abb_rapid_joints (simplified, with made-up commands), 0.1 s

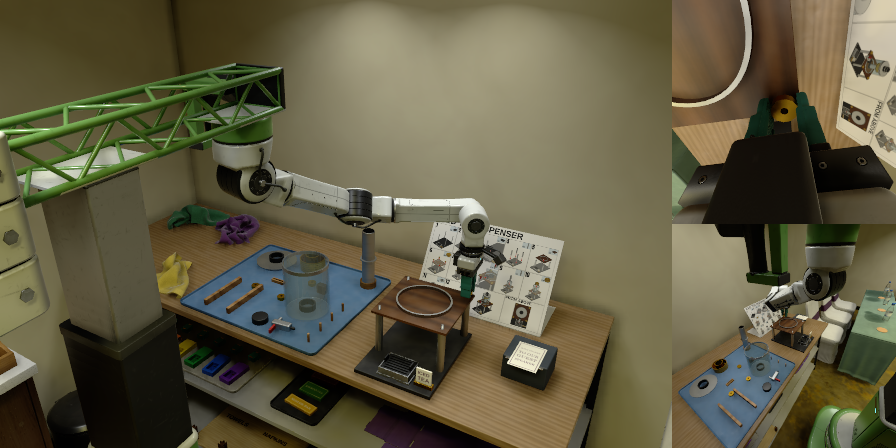R joints 16 60 65 53 -51 -90 -154, 759 -434 174, 1 0 -100, 100 3 1, 29. Torso joints 612. Base. Camera -685 -869 1073, 77 47 -42, 51 -86 -2
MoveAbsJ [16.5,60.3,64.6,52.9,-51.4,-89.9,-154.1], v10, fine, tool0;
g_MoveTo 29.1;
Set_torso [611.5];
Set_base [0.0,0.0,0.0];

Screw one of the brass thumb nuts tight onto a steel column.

MoveAbsJ [16.6,60.1,64.6,52.4,-51.2,-89.5,-153.9], v30, fine, tool0;
g_MoveTo 0.2;
